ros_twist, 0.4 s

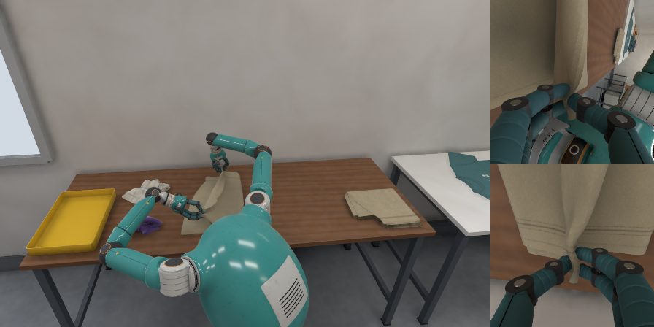R 566 -510 875, 0 -29 -96, 70 68 -20, 1, tips 0 -7 146, 12 11 146, -12 11 147. L 351 -126 908, -61 -61 -51, -36 -36 86, 0, tips 0 2 144, 12 -11 146, -12 -12 146. Base. Camera -527 650 1877, 53 -67 -52, -78 -62 0

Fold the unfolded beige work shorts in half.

right_twist: {linear: {x: -0.008, y: -0.009, z: 0.000}, angular: {x: 0.00, y: 0.00, z: 0.00}}
right_gripper: {position: 0.000}
right_thumb: {thumb_x: 0.000, thumb_y: 0.000, thumb_z: 0.000}
right_index: {index_x: 0.000, index_y: 0.000, index_z: 0.000}
right_middle: {middle_x: 0.000, middle_y: 0.000, middle_z: 0.000}
left_twist: {linear: {x: -0.007, y: -0.008, z: 0.002}, angular: {x: 0.00, y: 0.00, z: 0.00}}
left_gripper: {position: 0.000}
left_thumb: {thumb_x: 0.000, thumb_y: 0.000, thumb_z: 0.000}
left_index: {index_x: 0.000, index_y: 0.000, index_z: 0.000}
left_middle: {middle_x: 0.000, middle_y: 0.000, middle_z: 0.000}
cmd_vel: {linear: {x: 0.010, y: 0.010}, angular: {z: 0.000}}
